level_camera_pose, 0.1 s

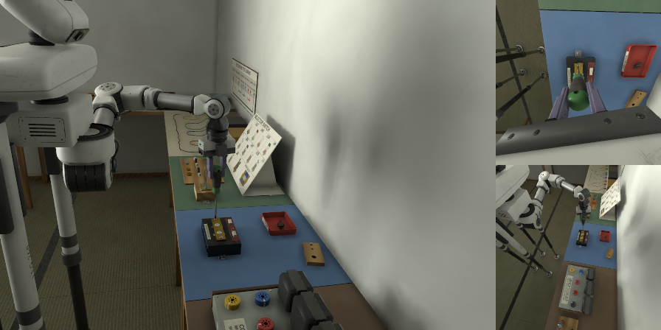R -72 483 1126, 2 100 0, 89 -2 46, 31. Base. Camera 709, 2 37 93, 100 -7 0
R482621531502600500589498546031 B500500500

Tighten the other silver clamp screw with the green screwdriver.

R482622531502600499599498511022
